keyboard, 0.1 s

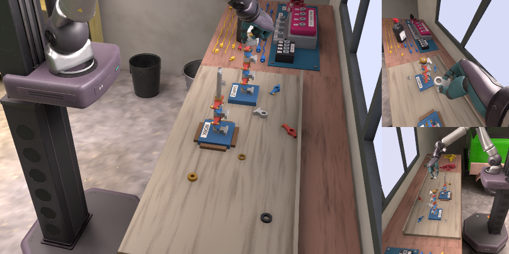R 177 545 1192, -18 93 33, 87 0 48, 7, tips 16 32 124, 17 62 125, 7 45 63, -10 43 56, -22 42 51. Base. Camera 864, 0 59 81, 100 0 0

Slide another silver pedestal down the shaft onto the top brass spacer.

> a6 r6 s10 q4 x7
